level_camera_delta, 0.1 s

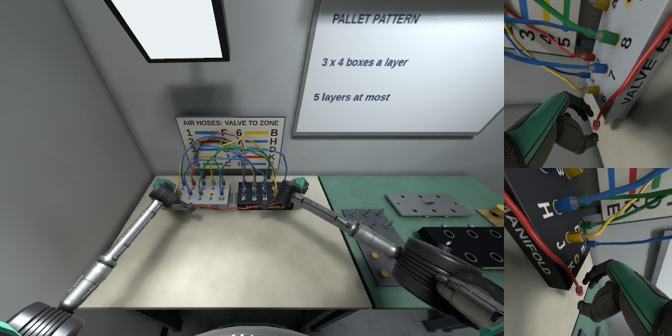R 216 557 458, 65 76 4, -5 -1 100, 31, tips 15 24 124, 24 70 126, 6 70 125, -10 40 66, -21 39 60. L -381 557 451, -65 76 6, -5 4 -100, 30, tips 15 -24 124, 24 -69 126, 6 -69 125, -10 -40 66, -21 -39 60. Base. Head 0 40. Camera 616, 0 65 76, 100 0 0

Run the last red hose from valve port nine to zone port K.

R502501500500499493501t500500500i500500499m500501500r500500500l500500500 L498501500500501508500t500500500i500499500m500500500r500500500l500500500 B500500500
